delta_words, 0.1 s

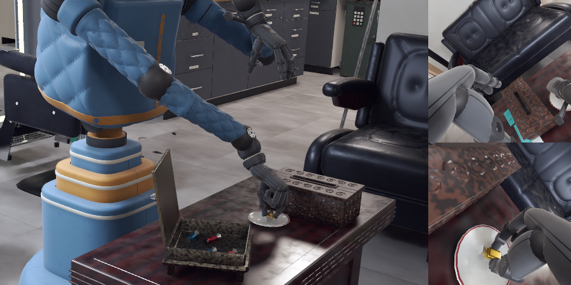R 188 677 1675, -8 99 -13, 90 2 -43, 4, tips 16 33 123, 25 61 125, 6 45 63, -14 43 57. L 170 317 1858, 0 100 0, -82 0 57, 96, tips 17 13 122, 29 -106 123, 6 -107 125, -18 -107 121. Camera 710, 1 28 96, 100 -5 0

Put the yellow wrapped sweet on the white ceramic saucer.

R right 0 close 4t503510497i499490497m500500500r500500500 L right 0 tipaway 0
